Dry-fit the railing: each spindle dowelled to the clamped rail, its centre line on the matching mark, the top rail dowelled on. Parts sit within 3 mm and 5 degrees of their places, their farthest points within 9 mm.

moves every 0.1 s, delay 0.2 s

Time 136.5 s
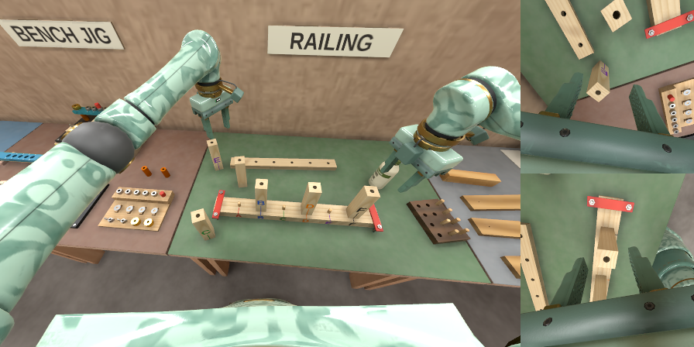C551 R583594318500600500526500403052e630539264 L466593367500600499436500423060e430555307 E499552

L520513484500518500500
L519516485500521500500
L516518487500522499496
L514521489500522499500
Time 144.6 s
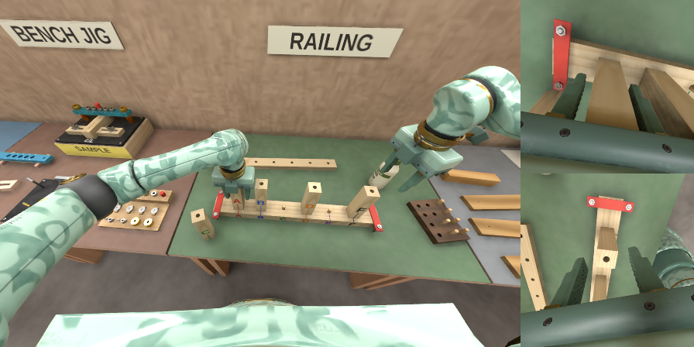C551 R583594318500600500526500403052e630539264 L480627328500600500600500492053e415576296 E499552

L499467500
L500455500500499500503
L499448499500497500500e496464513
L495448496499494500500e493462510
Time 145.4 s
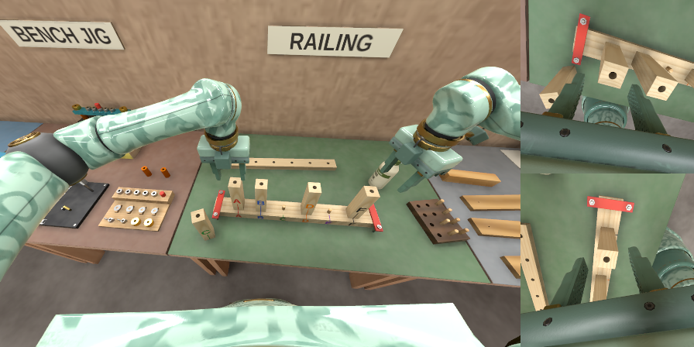C551 R583594318500600500526500403052e630539264 L475596324500600500600500503060e405552301 E499552

L466522466499484500500
L470525470499487500500
L478522478499492500500
L487517486499496500500
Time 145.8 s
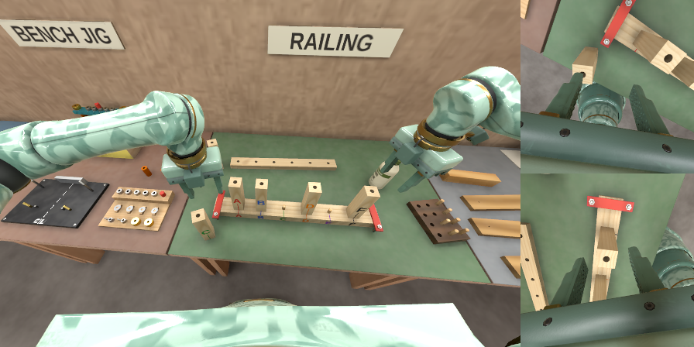C551 R583594318500600500526500403052e630539264 L461600310500600501596499527060e389554290 E499552

L495509494
L499503498
hold
hold
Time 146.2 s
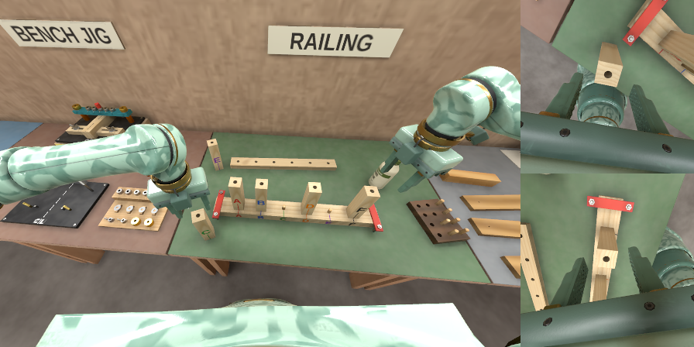C551 R583594318500600500526500403052e630539264 L456606305501600500595499533060e385557287 E499552

L500508500500499500497
L500519500500499500493
L500533500e504524493
L500542500e504531489
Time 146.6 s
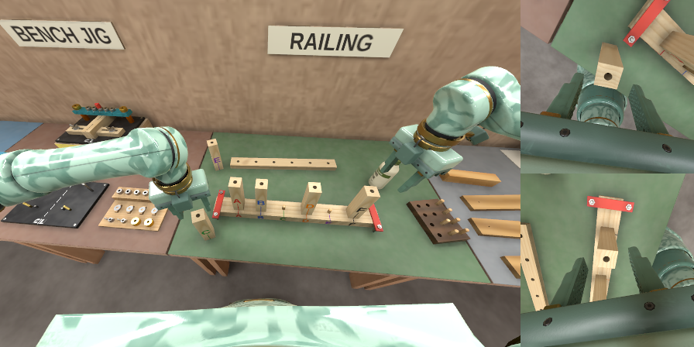C551 R583594318500600500526500403052e630539264 L456610305500600500594500533053e385559286 E499552

L500541499e504528489
L500533499e503521490
L500523499e503514493
L500515499e502509495
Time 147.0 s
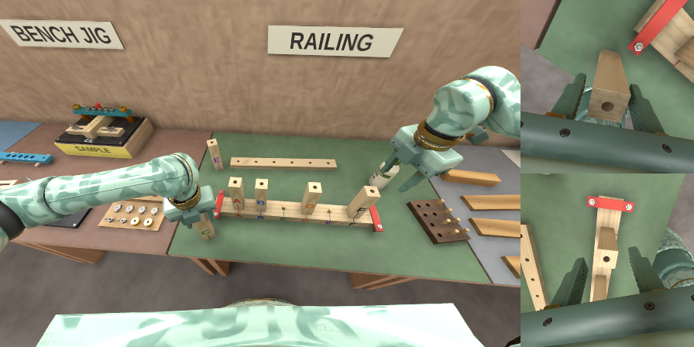C551 R583594318500600500526500403052e630539264 L456627305500600500594500533053e387571281 E499552

L500507500e501505498
hold
hold
L500499499500500501460
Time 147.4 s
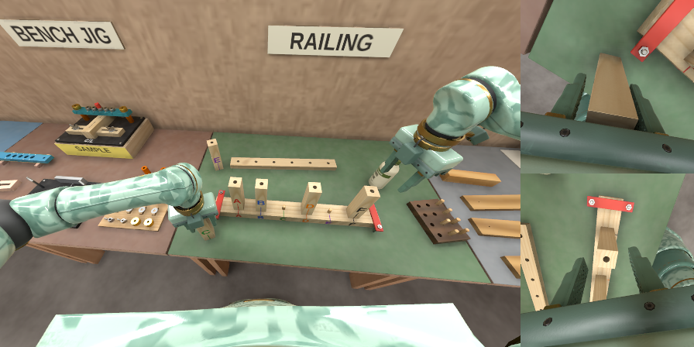C551 R583594318500600500526500403052e630539264 L456631305500600500594500533053e387573280 E499552

L499500499500500501460
L500500500500500500461
hold
hold
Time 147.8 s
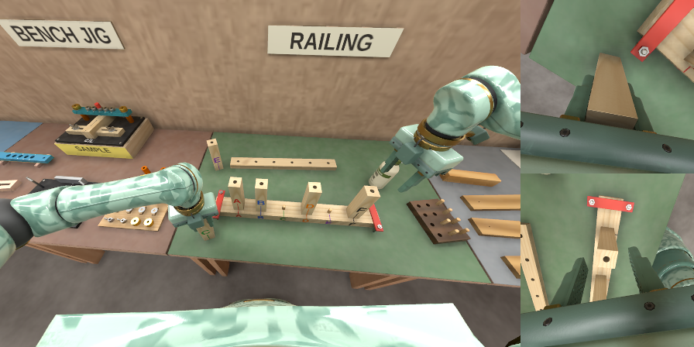C551 R583594318500600500526500403052e630539264 L456631305500600500594500534035e387573281 E499552

hold
L500492500
L500483500
L501470500500501500500
L505461500500502500500
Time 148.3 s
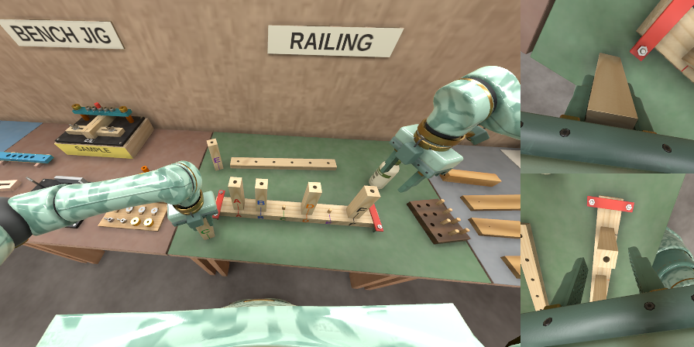C551 R583594318500600500526500403052e630539263 L456628305500600500594500534035e387571281 E499552

L519463499500504500500
L535471499500505500500
L546481499500506500500e540493531
L550490499500506500500e546499528
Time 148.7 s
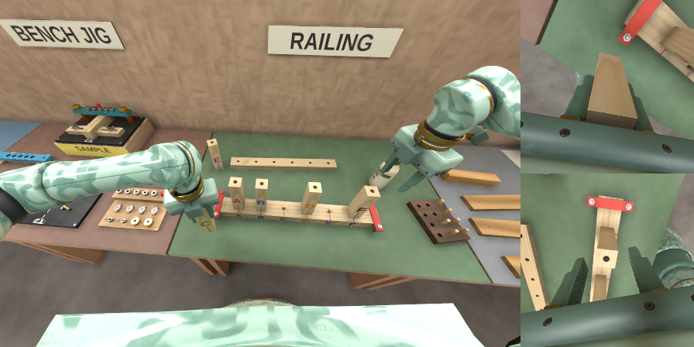C551 R583594318500600500526500403052e630539264 L464613305500600500596500528035e393562291 E499552

L551494499500507500500e548499525
L551494498500507499500e549499520
L552494499500508499500e550499516
L551495498500508499500e550499512
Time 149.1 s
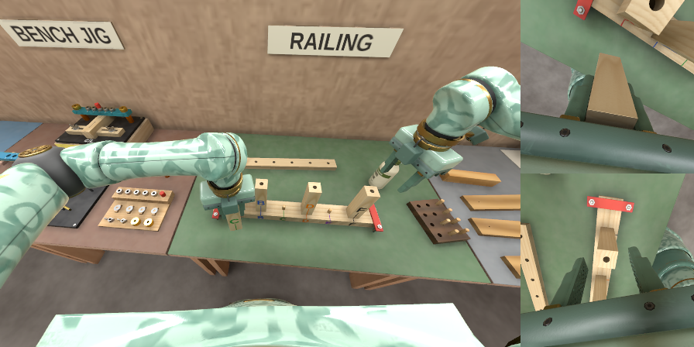C551 R583594318500600500526500403052e630539264 L486610304499600500598501518035e414562302 E499552

L551494498500508499500e550498508
L551494501501508499500e550498504
L548494509501508499500e547499501
L541495519500507499500e541500498
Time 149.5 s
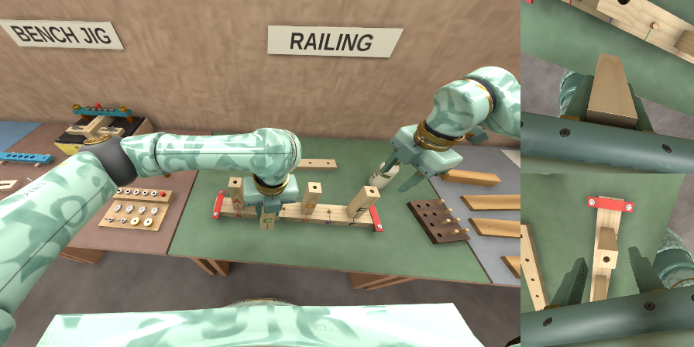C551 R583594318500600500526500403052e630539264 L509608304499600500600501506035e437561306 E499552

L523496534500507499500e525502497
L507499546501506499500
L497506547501505499500
L495513540501505499500
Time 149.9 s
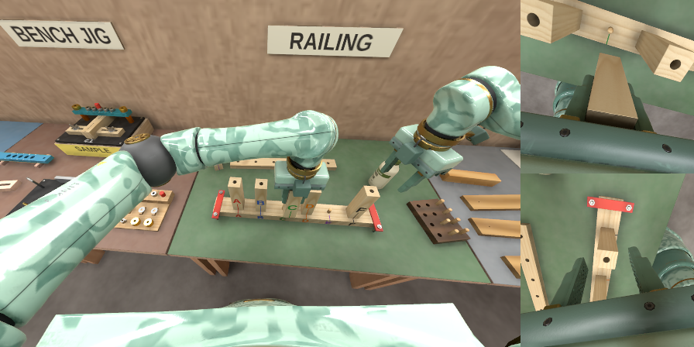C551 R583594318500600500526500403052e630539264 L520606317499600499600501496035e449560305 E499552

L496517526
L497517512501501500500
L498510504
hold
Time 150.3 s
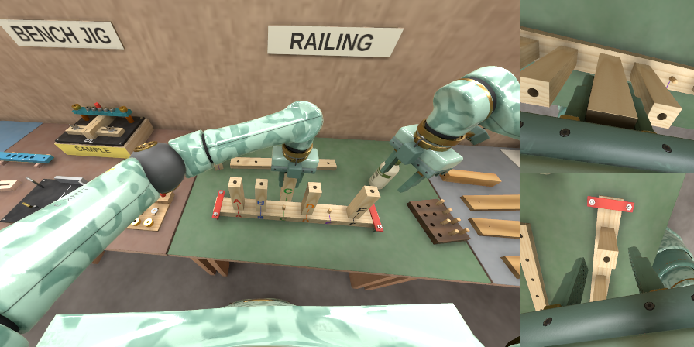C551 R583594318500600500526500403052e630539263 L519612329500600500600500491035e451564303 E499552

L499500500
hold
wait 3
L499499500
hold
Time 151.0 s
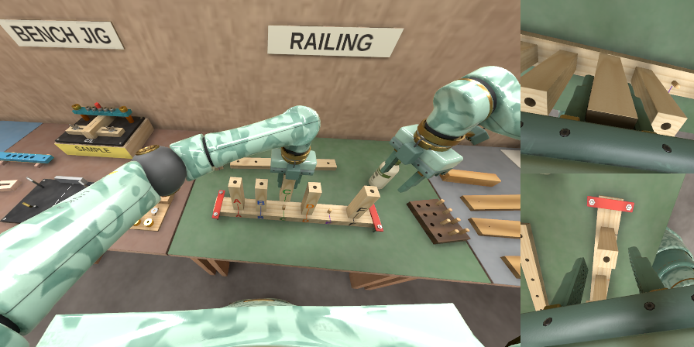C551 R583594318500600500526500403052e630539264 L519613329500600500600500491035e451565303 E499552

L499499499
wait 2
L499502494
L499505487
L499510486
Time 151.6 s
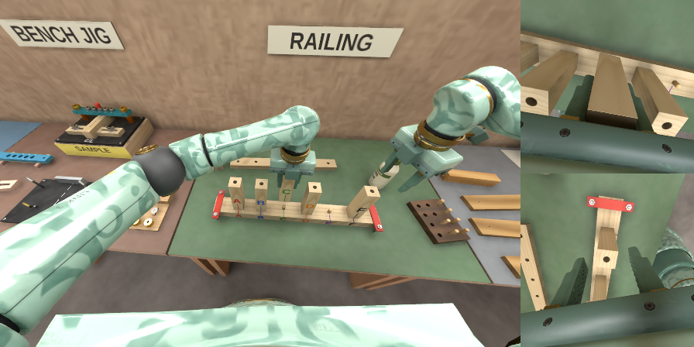C551 R583594318500600500526500403052e630539264 L519613329500600500600500491035e451565303 E499552

L500512489
L500514494e500513495
Re500496500 L500513498
L499514499
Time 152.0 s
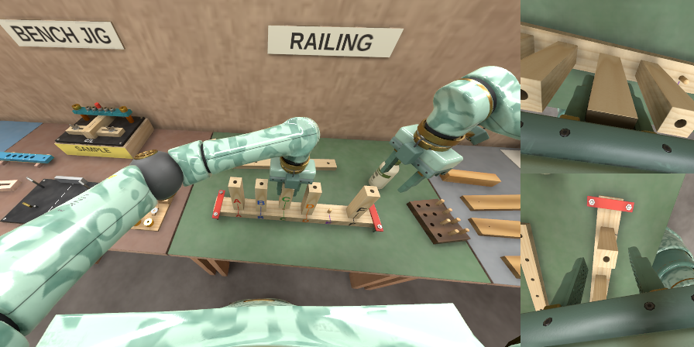C551 R583594318500600500526500403052e630539264 L518618324500600500600500491035e449569302 E499552

L499517499
L498522499
L498525499
L498526500
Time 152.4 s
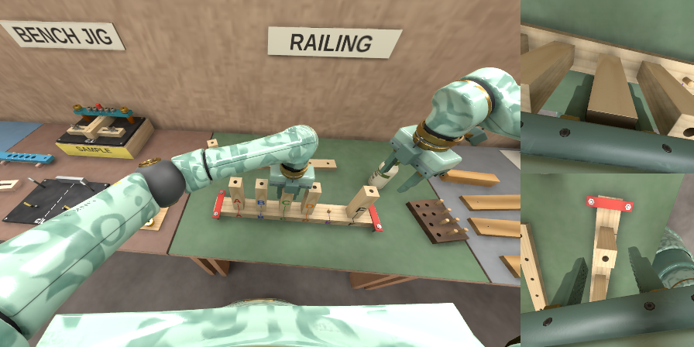C551 R583594319500600500526500403052e630539264 L519621324500600501600500491035e450572301 E499552

L498525500
L498524499
L498521499
L498517499
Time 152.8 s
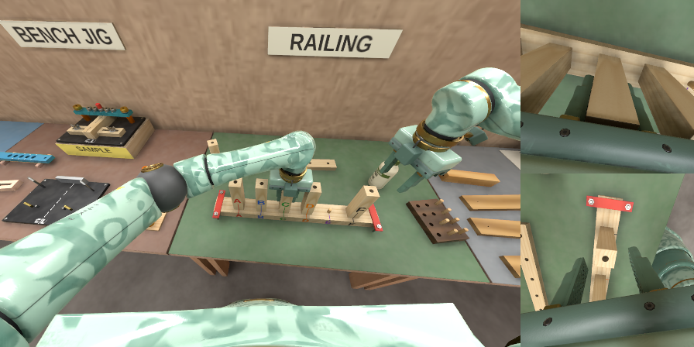C551 R583594319500600500526500403052e630539264 L519626324500600501600500491035e450574300 E499552

R500500501 L498518499
hold
hold
L498509499
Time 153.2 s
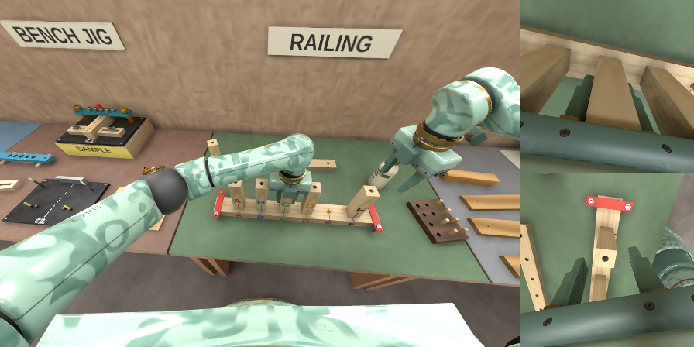C551 R583594319500600500526500403052e630539265 L519627325500600501600500491035e450575300 E499552

L498502499499500501518
L499500499
hold
L499500499
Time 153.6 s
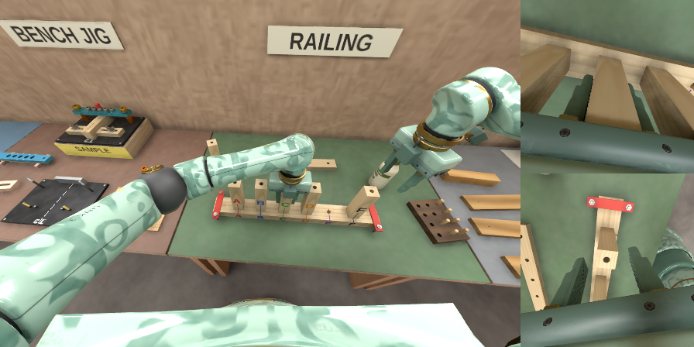C551 R583594318500600500526500403052e630539263 L518627323500600500600500491053e450574299 E499552

L499499500500500500500
L499492500
L500481500
L500466500
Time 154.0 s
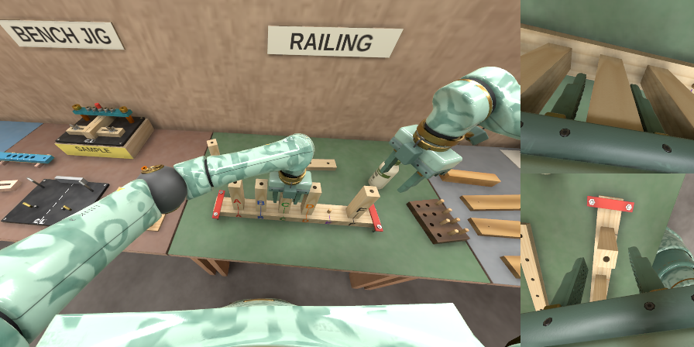C551 R583594318500600500526500403052e630539264 L518626323500600500600500491053e449573299 E499552

L500455500
L500451500
L500452500e500470510
L500464500
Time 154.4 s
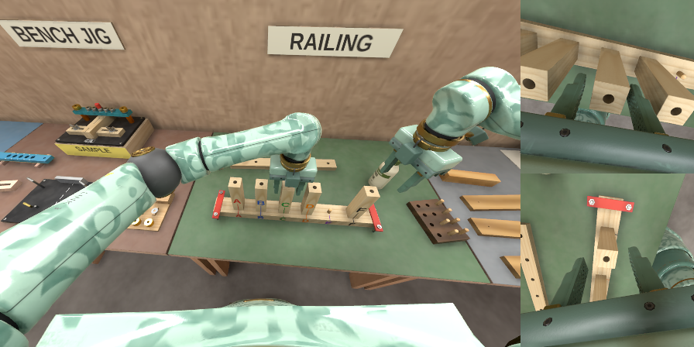C551 R583594318500600500526500403052e630539264 L518608324500600500600500491053e448562304 E499552

L500479500
L500491500
hold
hold
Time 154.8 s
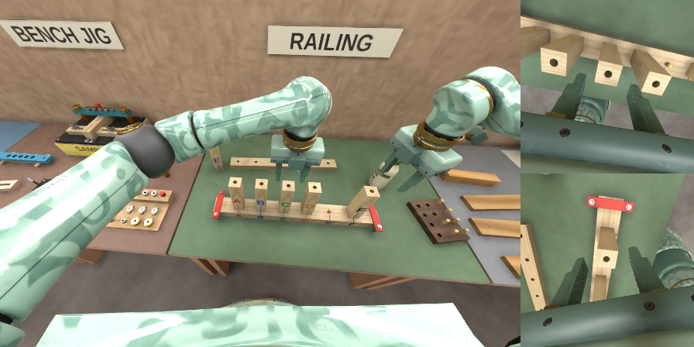C551 R583594318500600500526500403052e630539264 L518597324500600500600500491053e449555306 E499552

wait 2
B502497496
B506490483
L501500500 B511480465
B516471450
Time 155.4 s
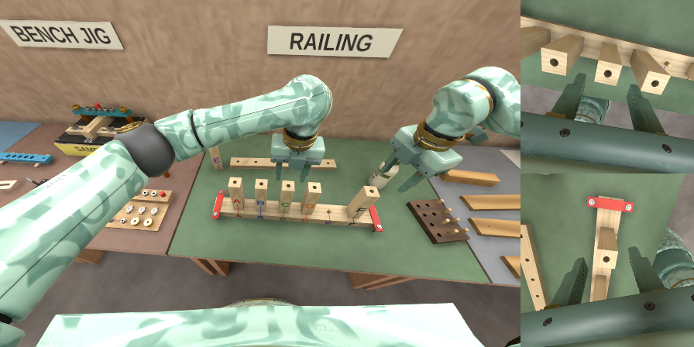C551 R583594319500600500526500403052e632539263 L519597324500600500600500491053e451555308 E499552

B519465441
B520464439
B519466442
B515472452
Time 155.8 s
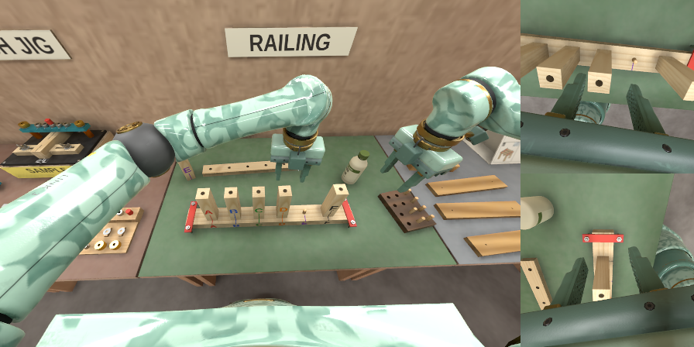C551 R583594318500600500526500403052e632539261 L518597323500600500600500491053e452555308 E499552

L499499499 B510481467
B505492485
hold
hold
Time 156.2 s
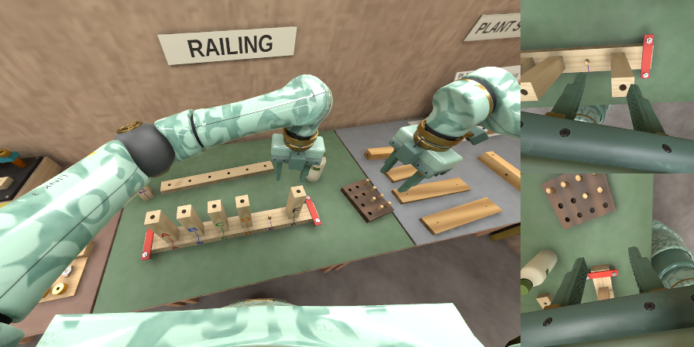C551 R583594318499600500526500403052e629539263 L518597323499600500600501491053e448555306 E499552

hold
hold
hold
hold
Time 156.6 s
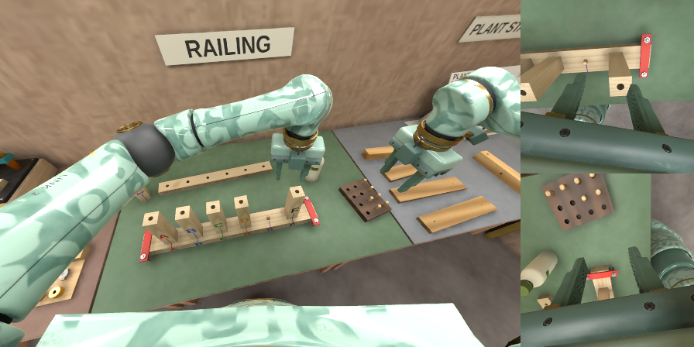C551 R583594318500600500526500403052e630539264 L518597324500600500600500491053e449555306 E499552

hold
hold
hold
L492500500500499500500
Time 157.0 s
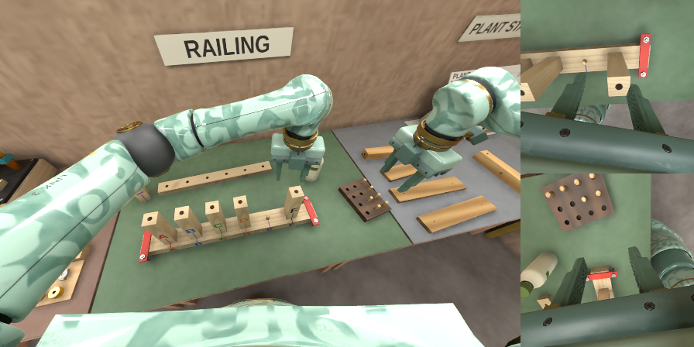C551 R583594318500600500526500403052e630539264 L518597324500600500600500491053e449555306 E499552

L482500502500498500500
L469501504500497500500
L459502505500495500503
L453503505500493500500e456504498
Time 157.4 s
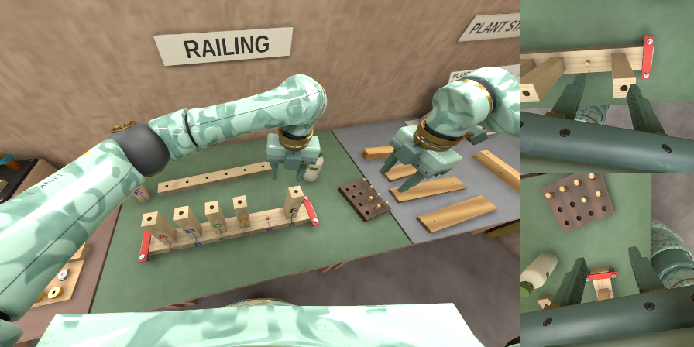C551 R583594318500600500526500403052e630539264 L513597324500600500600500493053e441555307 E499552

L449502505499493500500e454505495
L448502505499492500500e454503492
L448503506500491501500e455502489
L448503506500491501500e456501487
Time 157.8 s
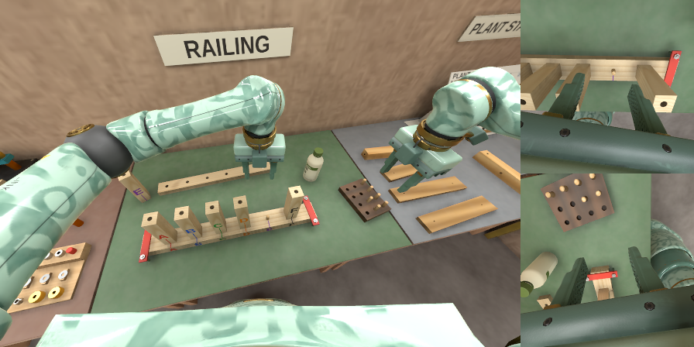C551 R583594318500600500526500403052e630539264 L492598327500600500600500503056e421556305 E499552

L447503506500491500503e457501484
L447502507500490500500e460500482
L447502507499490501500e463500480
L448503506499490501500e466500479
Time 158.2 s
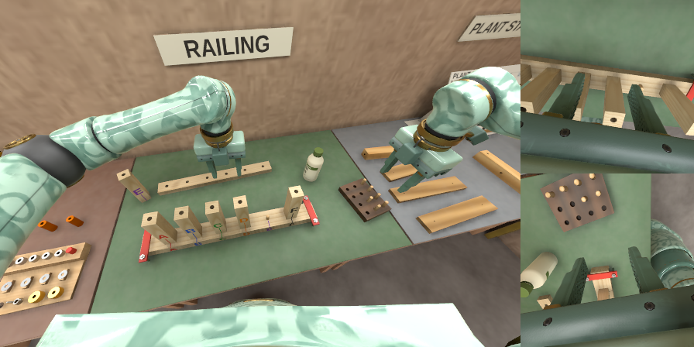C551 R583594318500600500526500403052e630539264 L469600330501600500599499517059e402557298 E499552

L449502506500490501500e467499478
L448502506500490501500e470499477
L448502506500490500500
L448503506500490500500
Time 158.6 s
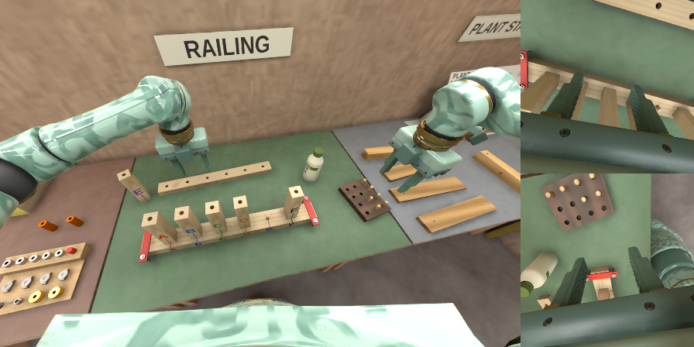C551 R583594318500600500526500403052e630539264 L447601333500600500595500532059e388557289 E499552

L448503506500490501500
L448502507500491501500
L448503507500491500500
L448503506500492500500
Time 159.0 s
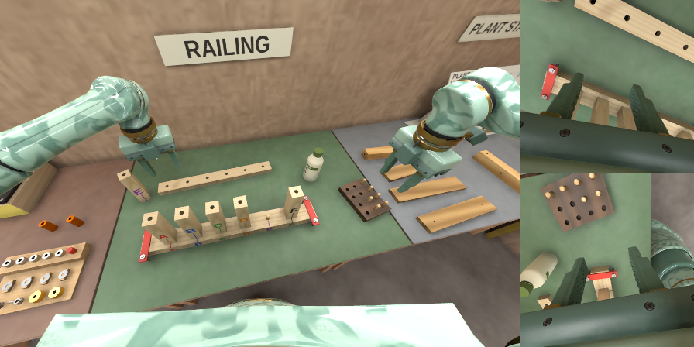C551 R583594318500600500526500403052e630539264 L424602337500600500589500545059e378556279 E499552

L449503506500492501500e489501484
L452504506501493501500
L456505505501495501500
L467506504500497501500
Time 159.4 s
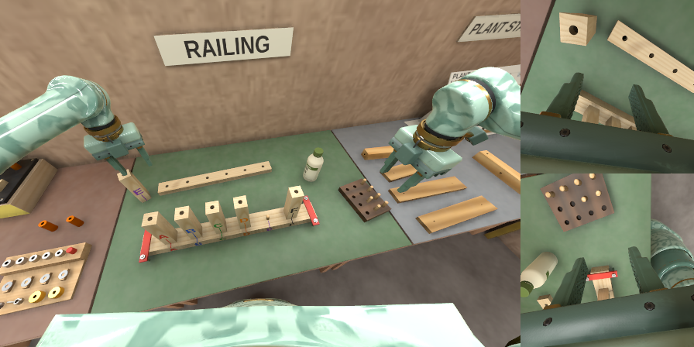C551 R583594318500600500526500403052e630539264 L401604340500600500583500556059e373556272 E499552

L480506502500498500500
L491504501
hold
hold
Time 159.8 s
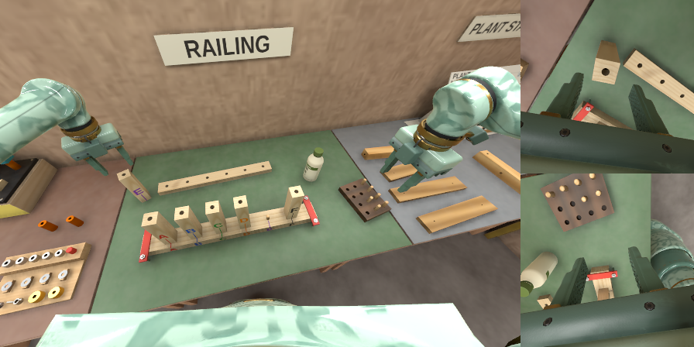C551 R583594318500600500526500403052e630539264 L389606341501600500580500560059e372556270 E499552

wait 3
L501499500
hold
L501500499
hold
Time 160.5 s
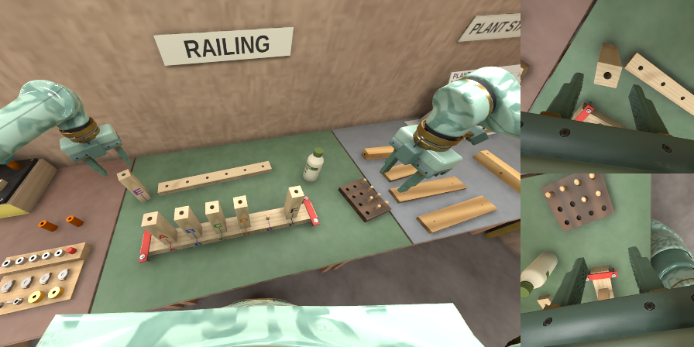C551 R583594318500600500526500403052e630539264 L389606341500600500580500560059e372556271 E499552

hold
L499508500
L499519500500500500494
L499533499
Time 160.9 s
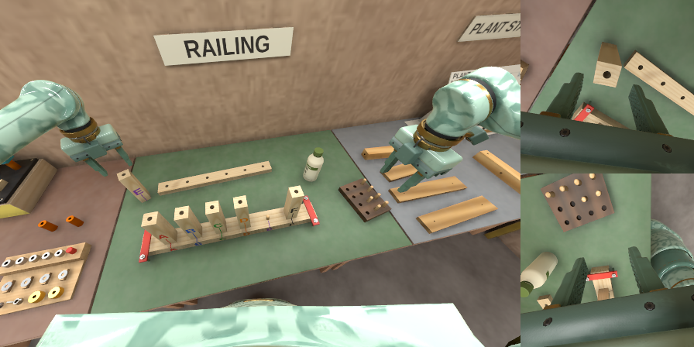C551 R583594318500600500526500403052e630539264 L389607341500600500580500560059e372556270 E499552

L500542499
L500541499
L500533499
L500523499
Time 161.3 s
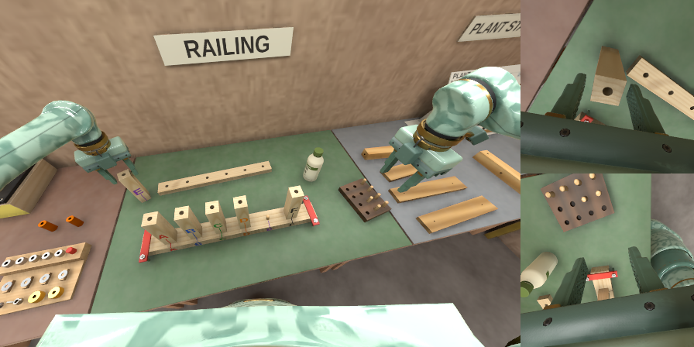C551 R583594318500600500526500403052e630539264 L389622341500600499580500560053e374563270 E499552

L499514499
L500507500
hold
hold
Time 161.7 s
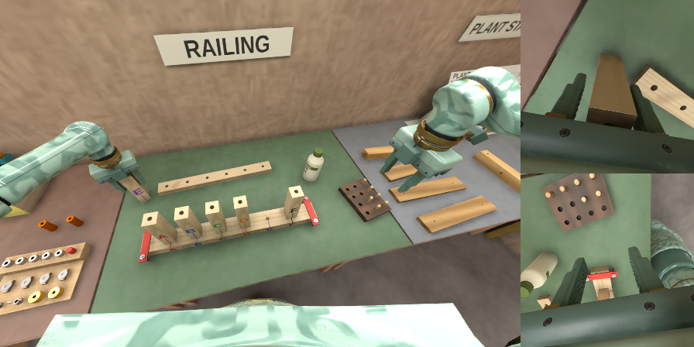C551 R583594318500600500526500403052e630539264 L388631341500600500580500560053e375566270 E499552

L500499500500500501460
L500499500500500501460
L500499499500500500464
L500499499
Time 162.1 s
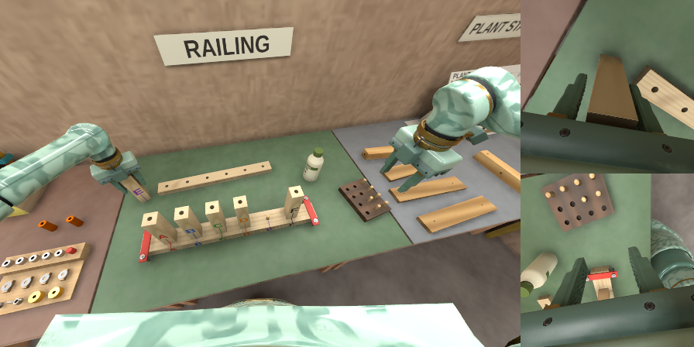C551 R583594318500600500526500403052e630539264 L389632341499600500580501560035e376566271 E499552

hold
hold
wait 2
L500491500
L502481500
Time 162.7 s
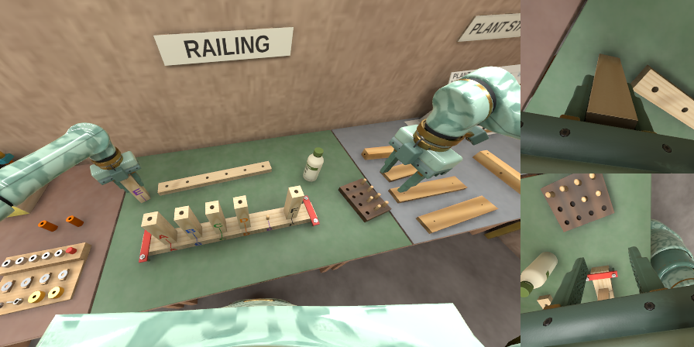C551 R583594318500600500526500403052e630539264 L389632341500600500580500560035e375566270 E499552

L507468498
L515459497500501500500
L525457495500503500500
L535461493499503500500
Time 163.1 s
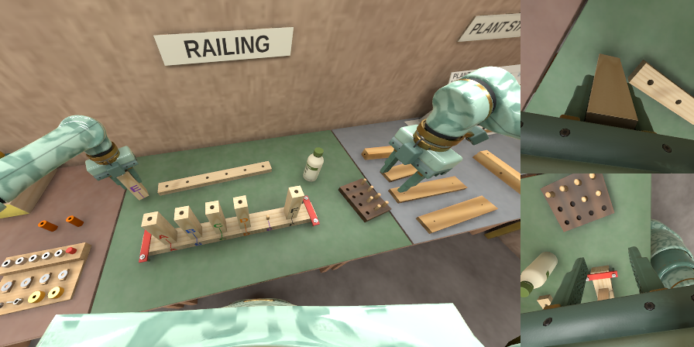C551 R583594318500600500526500403052e630539264 L391621341500600500580500560035e373561270 E499552

L542467492499503500500
L547471492500504499500
L549475491500505499500
L551477490499505500500
